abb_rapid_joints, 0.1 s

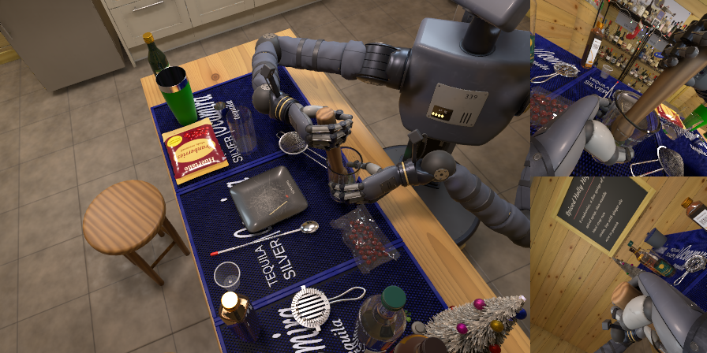R joints -42 85 57 120 -3 42 -162, 392 -224 286, -28 95 11, 96 28 3, 0, tips 15 38 122, 19 55 124, 5 52 122, -12 54 120, -28 63 108. L joints 51 6 -58 117 35 -60 96, 400 -217 96, -25 -87 -41, -96 28 0, 68, tips 15 -7 124, 21 -89 125, 4 -89 125, -12 -88 122, -28 -86 109. Torso joints 425. Camera 942 -104 894, -48 -31 -82, -40 91 -11
T_ROB_R: MoveAbsJ [-42.1,84.8,56.8,120.4,-3.2,42.3,-162.3], vmax, fine, tool0;
T_ROB_R: g_MoveTo 0.0;
T_ROB_R: Set_thumb [15.4,38.4,122.3];
T_ROB_R: Set_index [19.4,54.6,123.9];
T_ROB_R: Set_middle [4.8,51.9,122.0];
T_ROB_R: Set_ring [-12.0,53.5,119.7];
T_ROB_R: Set_little [-27.6,63.0,108.0];
T_ROB_L: MoveAbsJ [50.9,6.0,-58.5,117.2,34.7,-60.3,96.4], vmax, fine, tool0;
T_ROB_L: g_MoveTo 67.6;
T_ROB_L: Set_thumb [15.0,-6.6,124.5];
T_ROB_L: Set_index [20.6,-89.4,125.2];
T_ROB_L: Set_middle [3.9,-88.9,125.2];
T_ROB_L: Set_ring [-12.2,-87.7,121.5];
T_ROB_L: Set_little [-27.8,-86.3,108.9];
Set_torso [425.2];

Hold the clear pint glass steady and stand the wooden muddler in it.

T_ROB_R: MoveAbsJ [-42.1,84.7,56.7,120.4,-3.1,42.3,-162.3], vmax, fine, tool0;
T_ROB_R: g_MoveTo 19.9;
T_ROB_R: Set_thumb [14.4,22.4,123.3];
T_ROB_R: Set_index [19.4,67.6,123.9];
T_ROB_R: Set_middle [4.8,66.9,124.0];
T_ROB_R: Set_ring [-12.0,69.5,120.7];
T_ROB_R: Set_little [-27.6,75.0,109.0];
T_ROB_L: MoveAbsJ [50.9,5.9,-58.5,117.1,34.6,-60.2,96.4], vmax, fine, tool0;
T_ROB_L: g_MoveTo 52.8;
T_ROB_L: Set_thumb [15.5,-38.4,119.6];
T_ROB_L: Set_index [21.0,-72.7,124.7];
T_ROB_L: Set_middle [4.1,-80.2,124.3];
T_ROB_L: Set_ring [-12.5,-83.5,121.5];
T_ROB_L: Set_little [-27.9,-87.2,108.8];
